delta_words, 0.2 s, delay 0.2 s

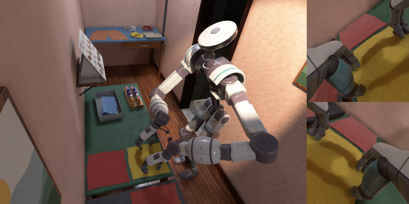R 22 1076 849, 0 100 -1, -93 -1 -37, 54, tips 21 21 154, 30 95 155, 6 95 155. L 70 1078 668, -1 100 0, 98 1 20, 54, tips 21 -21 153, 30 -95 154, 6 -95 154. Base. Camera 1110, 4 62 78, 100 -7 0

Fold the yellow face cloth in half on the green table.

R down 7 tipaway 0 open 1t500500500i500500500m500500500 L right 1 down 7 tipaway 0 close 1t500501500i500500500m500500500 B500500500
